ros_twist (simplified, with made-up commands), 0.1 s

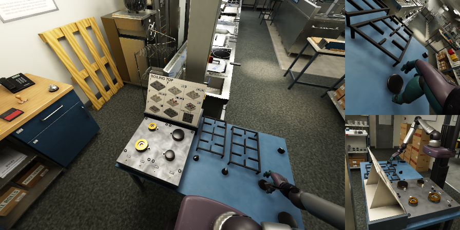R 410 -261 41, 0 1 -100, 100 1 0, 75, tips 15 2 125, 24 92 126, 6 92 126, -10 40 66, -21 39 60. Base. Camera 15 178 886, 62 23 -75, 35 -94 0

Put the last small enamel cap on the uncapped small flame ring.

twist: {linear: {x: 0.000, y: 0.000, z: 0.000}, angular: {x: 0.00, y: 0.00, z: 0.00}}
gripper: {position: 0.075}
thumb: {thumb_x: 0.000, thumb_y: 0.000, thumb_z: 0.000}
index: {index_x: 0.000, index_y: 0.000, index_z: 0.000}
middle: {middle_x: 0.000, middle_y: 0.000, middle_z: 0.000}
ring: {ring_x: 0.000, ring_y: 0.000, ring_z: 0.000}
little: {little_x: 0.000, little_y: 0.000, little_z: 0.000}
cmd_vel: {linear: {x: 0.000, y: 0.000}, angular: {z: 0.00}}
